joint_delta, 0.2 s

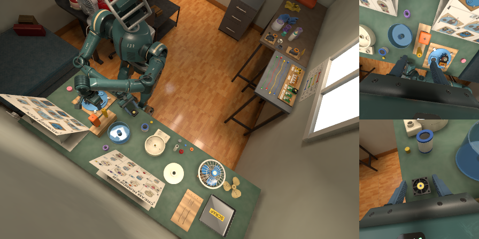R joints 59 3 -90 94 -129 43 10, 347 226 49, 8 74 -67, 99 -11 0, 66. L joints 110 21 -88 64 -77 106 46, 545 132 338, 0 0 -100, 1 -100 0, 60. Torso joints 382. Base. Camera 772 634 1273, -42 -6 -91, -51 84 18

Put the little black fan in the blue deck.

R480503490485485475488500 B500500500
